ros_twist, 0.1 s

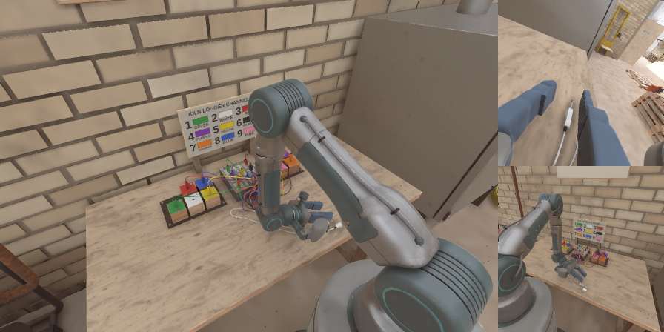R 360 -194 64, -24 -90 -37, -97 21 12, 42. Base. Camera 45 324 760, 66 -40 -64, -54 -84 -3

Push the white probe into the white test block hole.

twist: {linear: {x: -0.004, y: -0.001, z: -0.008}, angular: {x: 0.00, y: 0.00, z: 0.00}}
gripper: {position: 0.042}
cmd_vel: {linear: {x: 0.000, y: 0.000}, angular: {z: 0.00}}
